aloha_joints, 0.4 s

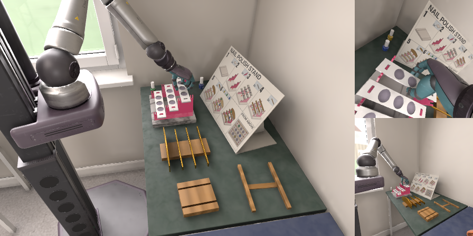R joints -55 54 -37 112 -22 -6 75, 522 149 890, -1 2 -100, 97 -25 -2, 35, tips 15 20 125, 24 70 126, 6 71 125, -10 43 56, -22 42 51. Torso joints 767. Base. Camera 157 -725 1544, 27 70 -67, 93 -38 -3
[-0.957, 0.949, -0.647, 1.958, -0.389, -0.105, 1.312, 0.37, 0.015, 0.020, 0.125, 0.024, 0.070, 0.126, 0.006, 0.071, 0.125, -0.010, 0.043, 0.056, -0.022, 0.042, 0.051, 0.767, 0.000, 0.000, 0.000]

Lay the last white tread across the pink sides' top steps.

[-0.972, 0.990, -0.660, 1.951, -0.435, -0.130, 1.390, 0.21, 0.016, 0.036, 0.122, 0.023, 0.062, 0.124, 0.006, 0.066, 0.124, -0.010, 0.043, 0.055, -0.022, 0.042, 0.051, 0.768, 0.000, 0.000, 0.000]
